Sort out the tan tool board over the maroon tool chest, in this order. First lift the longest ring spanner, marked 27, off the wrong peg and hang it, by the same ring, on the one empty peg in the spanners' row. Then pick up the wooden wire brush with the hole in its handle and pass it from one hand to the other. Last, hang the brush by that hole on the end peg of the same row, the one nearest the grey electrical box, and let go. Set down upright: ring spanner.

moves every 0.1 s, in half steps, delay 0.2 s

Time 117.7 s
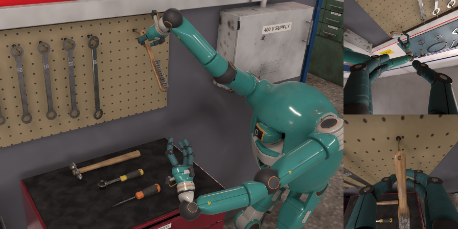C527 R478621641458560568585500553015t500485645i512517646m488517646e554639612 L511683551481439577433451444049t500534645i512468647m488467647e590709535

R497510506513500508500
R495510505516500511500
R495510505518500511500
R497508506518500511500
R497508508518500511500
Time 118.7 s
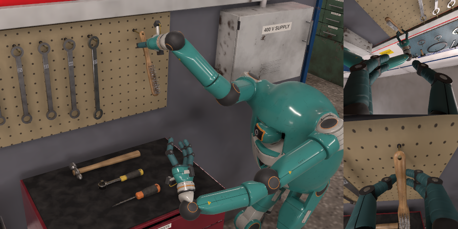C527 R476625644450534580585500553015t500485645i512517646m488517646e558658601 L511683551481439577433451444049t500534645i512468647m488467647e590709535

R494506509520500512500
R494506511518502511500
R492506511518502511500
R494506509518500511500
R494504509518500511500
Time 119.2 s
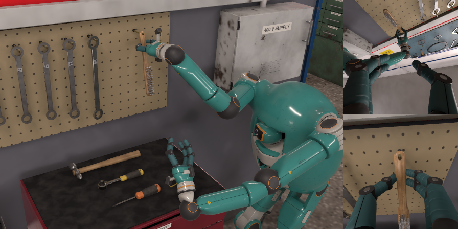C527 R474626646447512584585500553015t500485645i512517646m488516646e559671599 L511683551481439577433451444049t500534645i512468647m488467647e590709535

R494504509518500513500
R494504511518500511500
R494504509517500509500
R494502509509500508500
R494500509t500529484m500473486
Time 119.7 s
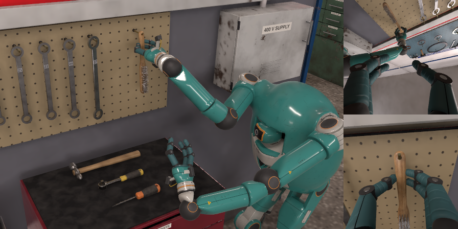C527 R473627649447491585585501553015t500485645i512517646m488516646e558683599 L511683551481439577433451444049t500534645i512468647m488467647e590709535

R494500511
R492500511
R492500511
R494500509
R494500509
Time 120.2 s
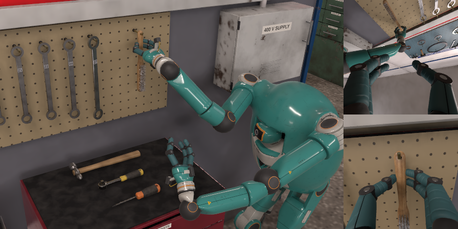C527 R471627652448486584585502553015t500484645i512517646m488516646e557686600 L511683552481439577433451444049t500534645i512468647m488467647e590709535

R494500509
hold
hold
R500500500
hold
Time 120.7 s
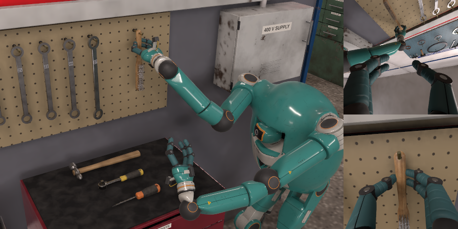C527 R469627654448486584585502553015t500484645i512517646m488516646e555685600 L511683552481439577433451444049t500534645i512468647m488467647e590709535

Rt500526487i500478490m500477489
Rt500511496i500490497m500490496
Rt500499500i500501500m500501500
Rt500498500i500502500m500502500
Rt500497500i500503500m500503500
Rt500497500i500504500m500503500
Rt500489500i500510500m500510500
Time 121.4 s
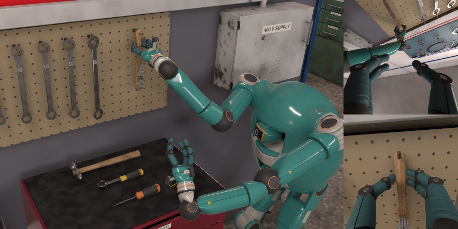C527 R469627654448486584585502553020t500482645i512519646m488518646e555685600 L511683552481439577433451444049t500534645i512468647m488467647e590709535

Rt500486500i500513500m500513500
Rt500488500
Rm500507500
hold
hold
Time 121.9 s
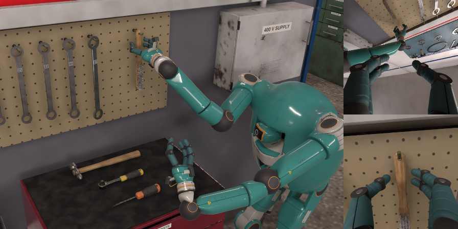C527 R469627654448486584585502553046t500468645i512531646m488531646e555685600 L511683552481439577433451444049t500534645i512468647m488467647e590709535

hold
hold
hold
hold
hold
R508502489
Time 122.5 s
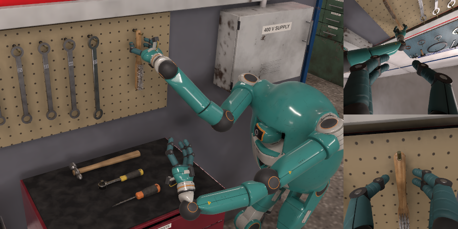C527 R469627654448486584585502553049t500466645i512533646m488533646e555685600 L511683552481439577433451444049t500534645i512468647m488467647e590709535

R516504474
R527504458
R533506447
R536508443
R536508445e524516492
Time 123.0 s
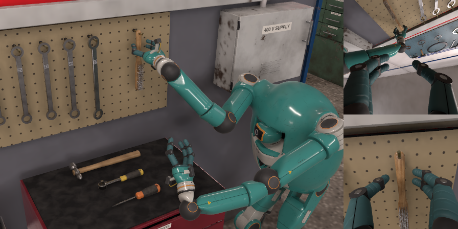C527 R473628649448486584585502553049t500466645i512533646m488533646e559686599 L511683552481439577433451444049t500534645i512468647m488467647e590709535

R528506454e511520498
R520506465e500520502
R512502480e497512504
hold
hold
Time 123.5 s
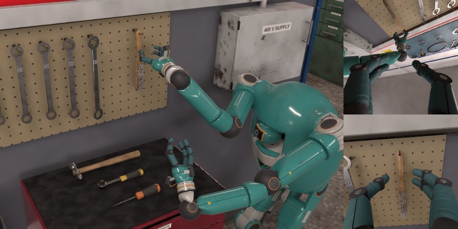C527 R481630636448486584585501553049t500466645i512533646m488533646e563691597 L511683552481439577433451444049t500534645i512468647m488467647e591710535

hold
R500500500
hold
hold
hold
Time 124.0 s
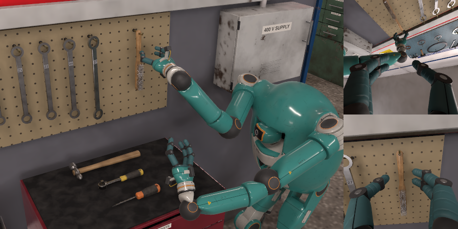C527 R481630635448486584585501553049t500466645i512533646m488533646e563691598 L511683551481439577433451444049t500534645i512468647m488467647e590709535

hold
hold
hold
hold
hold
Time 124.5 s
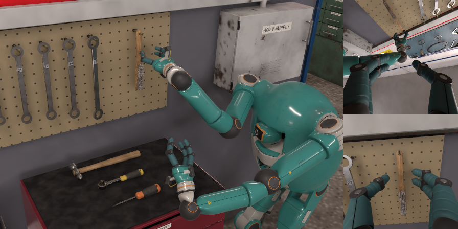C527 R482630635448486584585501553049t500466645i512533646m488533646e563691598 L511683552481439577433451444049t500534645i512468647m488467647e590709535

done
